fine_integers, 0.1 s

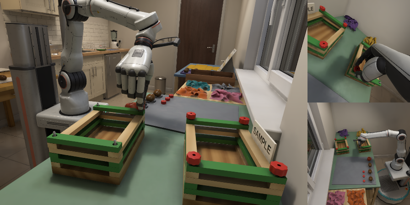R 529 -310 132, 0 0 -100, -6 -100 0, 7, tips 14 48 177, 28 88 179, 9 63 98, -14 59 88, -31 58 80. Base. Camera 689 -908 347, -18 93 -32, 98 20 4
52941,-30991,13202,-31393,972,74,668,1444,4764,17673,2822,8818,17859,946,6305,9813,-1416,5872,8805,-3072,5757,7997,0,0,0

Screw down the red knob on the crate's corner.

52971,-30935,13205,-31377,982,81,0,2440,5816,17374,2427,7749,17569,946,6298,9730,-1422,5871,8824,-3021,5763,7996,1,-13,1
